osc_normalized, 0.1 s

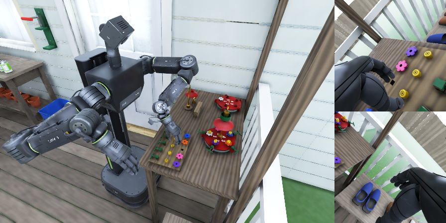R 402 -380 248, 0 0 -100, 99 17 0, 81, tips 13 -10 103, 18 89 104, 3 90 105, -11 90 102, -24 88 86. L 430 -58 61, 6 -2 -100, -98 21 -6, 39, tips 12 -14 104, 20 -65 106, 6 -66 105, -8 -34 55, -18 -33 50. Base. Camera 711 -630 774, -38 68 -62, 88 48 0

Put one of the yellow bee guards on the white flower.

[0.000, 0.000, 0.000, 0.000, 0.000, 0.000, -1.00, 0.000, 0.000, 0.000, 0.000, 0.000, 0.000, 0.000, 0.000, 0.000, 0.000, 0.000, 0.000, 0.000, 0.000, 0.000, -0.004, -0.001, -0.052, 0.000, 0.000, 0.000, 0.26, 0.000, -0.015, 0.000, 0.000, 0.019, 0.000, 0.000, 0.013, 0.003, 0.000, 0.000, 0.000, 0.000, 0.000, 0.000, 0.000, 0.000, 0.000]
